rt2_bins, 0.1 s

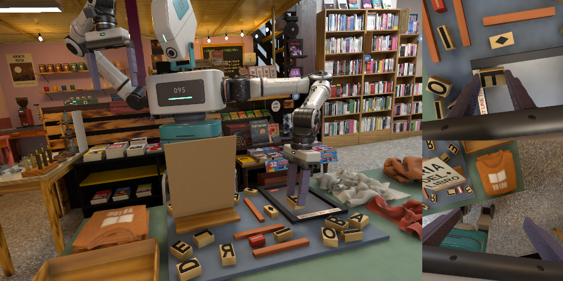R 338 -156 483, 0 0 -100, 0 -100 0, 128. L 324 415 76, 5 -11 -99, -92 -38 0, 50. Base. Camera 1018 297 423, -96 -20 -20, -19 98 -8

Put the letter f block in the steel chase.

0 128 128 128 128 128 128 0 128 128 128 128 128 128 166 128 128 128
